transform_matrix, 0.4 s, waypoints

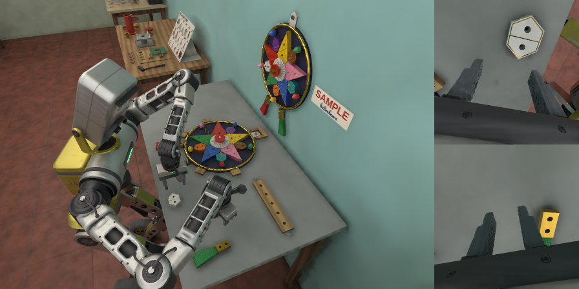R 449 -156 71, 5 5 -100, 66 -75 0, 31. L 256 1 67, 0 1 -100, -94 -33 0, 62. Base. Camera 433 -613 900, 0 71 -70, 100 0 0
right matrix: 0.751 0.659 0.047 0.449 0.657 -0.752 0.046 -0.156 0.066 -0.003 -0.998 0.071; gripper: 0.031
left matrix: 0.331 -0.944 -0.002 0.256 -0.944 -0.331 0.007 0.001 -0.007 -0.001 -1.000 0.067; gripper: 0.062
base: 0.000 0.000 0.000

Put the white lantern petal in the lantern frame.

right matrix: 0.896 0.445 -0.008 0.446 0.445 -0.896 -0.009 -0.241 -0.011 0.004 -1.000 0.043
left matrix: 0.330 -0.944 0.000 0.250 -0.944 -0.330 0.000 -0.036 0.000 0.000 -1.000 0.040
